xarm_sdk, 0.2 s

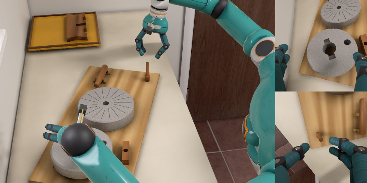R 489 -337 140, 16 7 -98, 97 -19 15, 39, tips 0 -33 146, 12 24 147, -12 24 147. L 648 141 152, 27 -69 -67, -95 -8 -31, 126, tips 0 75 145, 12 -74 147, -12 -74 147. Base. Camera 394 862 878, 9 -79 -61, -99 -11 0
right.set_servo_cartesian([489.3, -337.5, 140.0, 171.4, -5.8, 79.6])
right.set_gripper_position(264)
right.move_thumb(0.0, -32.6, 145.6)
right.move_index(11.5, 23.7, 146.6)
right.move_middle(-11.5, 23.7, 146.6)
left.set_servo_cartesian([647.9, 140.6, 152.2, -155.2, -42.4, -102.7])
left.set_gripper_position(850)
left.move_thumb(0.0, 75.1, 145.5)
left.move_index(11.5, -74.0, 146.6)
left.move_middle(-11.5, -74.0, 146.6)
base.move(0.0, 0.0, 0.0)

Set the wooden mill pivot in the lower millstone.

right.set_servo_cartesian([488.7, -339.6, 141.0, 169.2, -0.2, 80.7])
right.set_gripper_position(226)
right.move_thumb(0.0, -30.6, 145.6)
right.move_index(11.5, 22.7, 146.6)
right.move_middle(-11.5, 22.7, 146.6)
left.set_servo_cartesian([652.5, 172.3, 135.9, -172.4, -37.6, -93.6])
left.move_thumb(0.0, 75.2, 145.4)
left.move_index(11.5, -74.1, 146.5)
left.move_middle(-11.5, -74.1, 146.5)
base.move(0.1, 0.1, 0.0)
